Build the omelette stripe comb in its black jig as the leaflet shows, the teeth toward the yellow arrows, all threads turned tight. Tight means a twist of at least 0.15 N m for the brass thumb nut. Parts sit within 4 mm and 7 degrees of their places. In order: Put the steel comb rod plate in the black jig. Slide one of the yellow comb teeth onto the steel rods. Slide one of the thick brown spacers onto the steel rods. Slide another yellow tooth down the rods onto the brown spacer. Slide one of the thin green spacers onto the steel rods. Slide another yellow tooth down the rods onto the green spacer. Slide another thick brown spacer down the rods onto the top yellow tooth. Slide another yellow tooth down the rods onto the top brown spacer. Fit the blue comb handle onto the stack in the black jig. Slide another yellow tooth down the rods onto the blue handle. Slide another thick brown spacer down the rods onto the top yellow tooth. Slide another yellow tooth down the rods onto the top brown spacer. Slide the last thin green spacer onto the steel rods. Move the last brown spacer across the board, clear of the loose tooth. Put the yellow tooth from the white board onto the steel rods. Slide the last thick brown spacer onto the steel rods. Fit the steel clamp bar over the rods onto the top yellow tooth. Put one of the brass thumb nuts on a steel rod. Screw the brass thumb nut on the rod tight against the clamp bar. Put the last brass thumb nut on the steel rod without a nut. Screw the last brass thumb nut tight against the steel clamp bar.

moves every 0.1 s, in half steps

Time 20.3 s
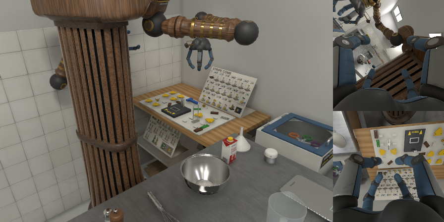C526 R550616641500600500519501598059t500460679i539500679m500539679r461500679e588550544 L436583667566470431503410543138t500579679i578500679m500421679r422500679e320636646

R496594499
R496594499
R496592499
R497592500
R497594500
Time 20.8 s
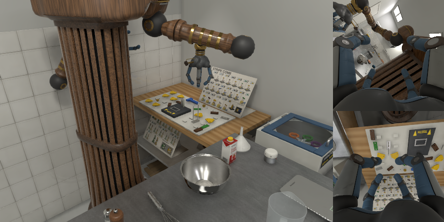C526 R550643641499600499519501598059t500460679i539500679m500539679r461500679e585566544 L436583667566470431503410543138t500579679i578500679m500421679r422500679e320636646

R496594502e489548501
R496588499
R496576499
R497558500
R497536500
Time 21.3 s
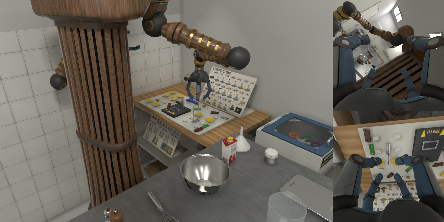C526 R550666641500600499519501598059t500460679i539500679m500539679r461500679e582578544 L436583667566470431503410543138t500579679i578500679m500421679r422500679e320636646

R496520499
R497510500
R498504499
hold
hold
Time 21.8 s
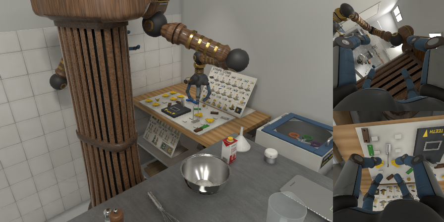C526 R550670641500600500519500598059t500460679i539500679m500539679r461500679e581580544 L436583667566470431503410543138t500579679i578500679m500421679r422500679e320636646

R498500499i499500500m500499500r501500500
R501512498500502500500t500505500i494500500m500493500r507500500
R504528498501504498500t500511500i488500500m500488500r512500500
R503540500501504498500t500511500i488500500m500487500r513500500
R498546499t500512500i487500499m500488499r512500499
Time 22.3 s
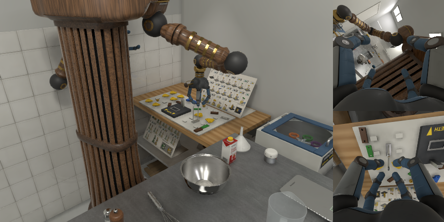C526 R551677641500600500521500598038t500471679i529500679m500528679r472500679e580583544 L436583667566470431503410543138t500579679i578500679m500421679r422500679e320636646

R498548499t500505500i494500499m500494499r506500499
R498548499t500505500i495500500m500495500r505500500
R497548500t500501499i498500499m500498499r502500499
R497546498t500505498i492500497m500492497r508500497
R497534498t500501500i499500499m500499499r501500499
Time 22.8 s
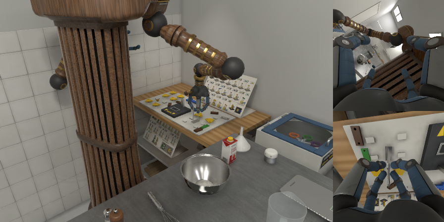C526 R551691641500600500521500598022t500478677i520500677m500519677r481500677e577590545 L436583667566470431503410543138t500579679i578500679m500421679r422500679e320636646

R498522499t500504498i494500497m500494497r506500497
R498510499t500507497i490500495m500490495r510500495
R497504500t500499501i502500501m500502501r498500501
R497502500t500501500i499500500m500499500r501500500
Rt500504498i494500497m500494497r506500497
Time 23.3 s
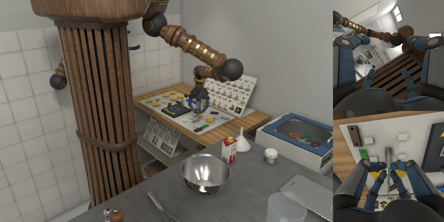C526 R551694641500600500521500598016t500481677i517500676m500516676r484500676e576592546 L436583667566470431503410543138t500579679i578500679m500421679r422500679e320636646

Rt500498502i505500503m500505503r495500503
Rt500498503i505500504m500504504r496500504
Rt500499503i508500504m500503504r497500504
Rt500504500m500498501r502500501
Rt500505500m500495500r505500500
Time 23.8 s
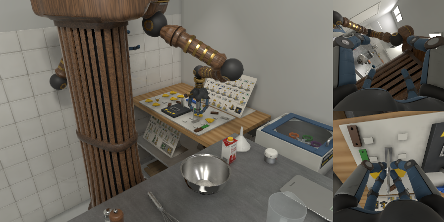C526 R551693641500600500521500598014t500483679i521500678m500517679r483500679e576592545 L436583667566470431503410543138t500579679i578500679m500421679r422500679e320636646

Rt500505500m500495500r505500500
Rt500504500m500495500r505500500
Rt500505500m500495500r505500500
Rt500505500m500495500r505500500
Rt500500499m500494499r506500499
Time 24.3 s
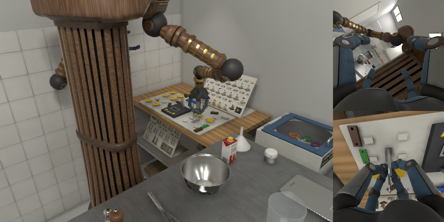C526 R551693641500600500521500598004t500488680i522500679m501512680r488500680e576592545 L436583667566470431503410543138t500579679i578500679m500421679r422500679e320636646

R498498499t500503498i497500499m500495497r505500497
Rt500507496i491500496m499489493r511500493
Rt500501500i496500501m499498499r505501499
Ri498500501m499499500r502501500
Ri499500502r499500501
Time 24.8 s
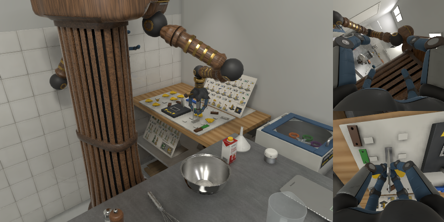C526 R551693641500600500521500598003t500488679i517500679m501511680r491500680e576592545 L436583667566470431503410543138t500579679i578500679m500421679r422500679e320636646

Ri496500500r499500499
Ri495500500
Ri495500500
Ri494500500
Rt500504498i496500497m500494497r505500498
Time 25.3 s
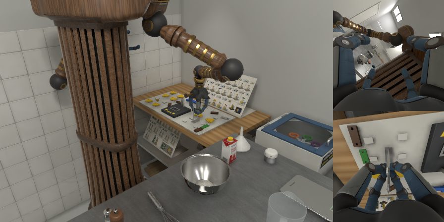C526 R551693641500600500521500598004t500487680i513500680m500511680r490500679e576592545 L436583667566470431503410543138t500579679i578500679m500421679r422500679e320636646

Rt500509495i490500493m500487492r512500493
Rt500510495i488500492m500485492r514500492
R498502499t500509495
R498504499i488500493r511500493
R496506499m500487492
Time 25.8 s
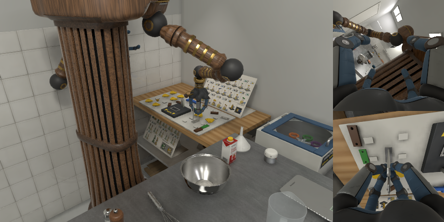C526 R551694641500600500521500598000t500489679i513500679m500509679r492500678e576592545 L436583667566470431503410543138t500579679i578500679m500421679r422500679e320636646

R496508499t500510495i486500492m500485491r513500493
Rt500511494i485500491m500484490r514500492
Rt500512493i483500490m501482489r516500490
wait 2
R497500498
R497492498
R496484499
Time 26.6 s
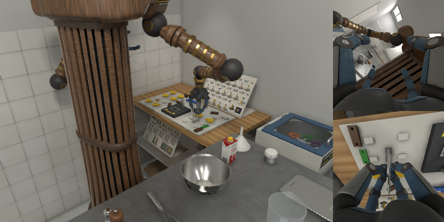C526 R551693641500600500521500598000t500489679i513500679m500509679r493500678e576592545 L436583667566470431503410543138t500579679i578500679m500421679r422500679e320636646

R497476500500498500500t500508495i488500493m501487492r510500494
R493470505500494500500
R489466511500488500500t500509495i487500492r511500494e518478522
R484472520498480499500t500511494i485500491m501485491r512500493
R479480527498474499500t500512493i483500490m501484490r514500491
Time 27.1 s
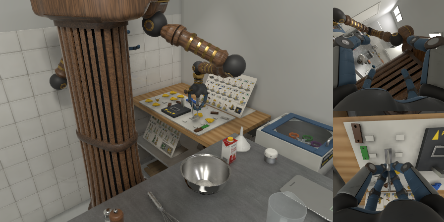C526 R549686644501600500512500599000t500489679i513500679m500508679r493500678e580587549 L436583667566470431503410543138t500579679i578500679m500421679r422500679e320636646

R474484533497470500500t500513492i482500489m501483489r515500490
R473484535497466500500
R472484536500462500500
R469484536500462500500
R469484536497464500500
